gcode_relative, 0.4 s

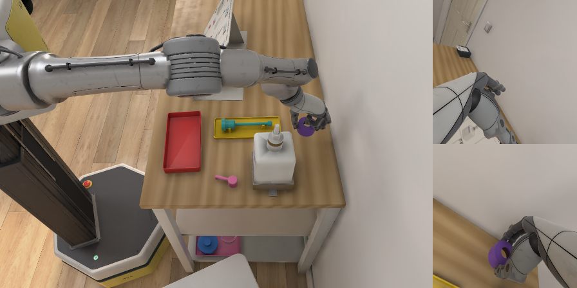R 792 -279 106, -1 1 -100, 92 -39 -1, 45, tips 14 20 134, 26 81 135, 8 82 135, -11 47 60. L 609 174 449, 51 -79 -34, -78 -59 19, 104, tips 9 10 133, 25 -112 135, 7 -113 135, -11 -113 131. Base. Camera 379 -828 927, 13 57 -81, 95 -32 -8

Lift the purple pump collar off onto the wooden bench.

T1 G91 G1 X13.8 Y5.2 Z-61.5 A-0.3 B-0.1 C-6.0 S31.8
T1 M100 (thumb) -1.0 -34.2 11.9
T1 M100 (index) 2.8 17.3 4.2
T1 M100 (middle) 0.5 17.0 6.0
T2 G91 G1 X0.0 Y0.4 Z-0.1
